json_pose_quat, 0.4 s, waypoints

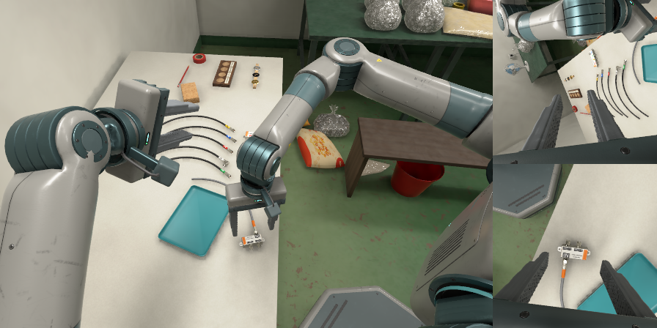R 482 143 885, 0 4 -100, 60 80 3, 85. L 590 205 1223, 29 -78 -56, -10 55 -83, 41. Camera 239 440 1584, 43 -49 -76, -75 -66 0
{"right": {"position": [0.482, 0.143, 0.885], "rotation": [0.006, -0.313, -0.949, -0.020], "gripper": 0.085}, "left": {"position": [0.590, 0.205, 1.223], "rotation": [0.107, -0.114, 0.875, -0.459], "gripper": 0.041}}

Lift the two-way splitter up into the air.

{"right": {"position": [0.480, 0.144, 0.876], "rotation": [0.001, -0.318, -0.948, -0.001]}, "left": {"position": [0.590, 0.204, 1.224]}}
